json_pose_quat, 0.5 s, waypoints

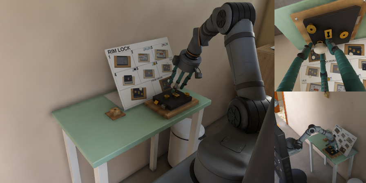R 532 -364 78, 38 -3 -92, -46 86 -21, 57. Base. Camera -94 402 558, 68 -56 -47, -63 -78 1
{"arm": {"position": [0.532, -0.364, 0.078], "rotation": [0.185, -0.254, 0.947, -0.063], "gripper": 0.057}, "base": [0.000, 0.000, 0.000]}

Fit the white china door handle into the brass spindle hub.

{"arm": {"position": [0.523, -0.363, 0.100], "rotation": [0.185, -0.253, 0.947, -0.063], "gripper": 0.090}}
